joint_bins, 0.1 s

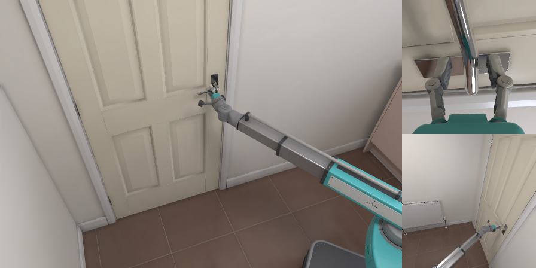R joints 16 200 200 91 29 3, 1034 -378 1021, 71 -71 -1, -4 -5 100, 39. Torso joints 522. Camera 490 896 2083, 30 -64 -71, -91 -43 0

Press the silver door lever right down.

128 128 128 127 128 129 0 128
